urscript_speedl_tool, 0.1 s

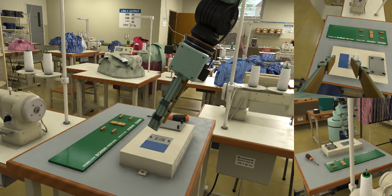R 55 266 695, -38 92 9, 36 5 93, 68. Base. Camera 417, 2 28 96, 100 -5 0

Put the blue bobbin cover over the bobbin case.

speedl(in_tool([-0.027, -0.028, -0.126, 0.03, -0.03, 0.06]), a=5)
rq_move(157)
set_base([0.000, 0.000, 0.00])
